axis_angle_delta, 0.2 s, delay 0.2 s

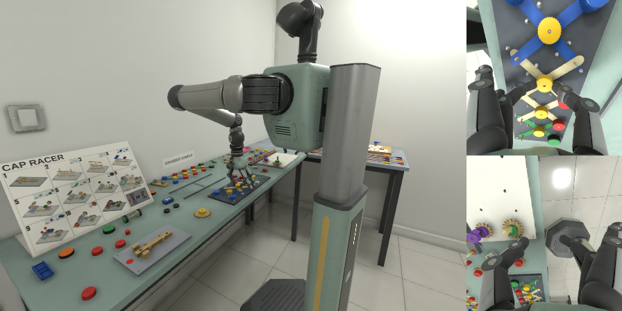R 348 -445 112, 1 0 -100, -98 -20 -1, 51, tips 0 -35 145, 23 100 131, 0 33 147, -23 102 129. L 358 30 32, -3 -1 -100, 98 21 -4, 22, tips 0 21 144, 23 -87 141, 0 -19 146, -23 -77 145. Base. Camera -343 751 460, 69 -67 -27, -70 -71 -1

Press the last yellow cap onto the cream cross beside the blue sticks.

right position: 0.0 0.0 0.0; rotation: -1.00 0.03 -0.04 0.1; gripper: 5.1; thumb: 0.0 0.0 -0.1; index: 0.0 0.2 -0.2; middle: 0.0 0.0 0.0; ring: 0.0 -0.1 0.1
left position: 0.0 0.0 -0.4; rotation: -0.54 -0.04 0.84 0.2; gripper: 0.7; thumb: 0.0 -2.7 -1.3; index: 0.0 0.0 0.0; middle: 0.0 4.0 -2.3; ring: 0.0 0.0 0.0
base: 0.0 0.0 0.0
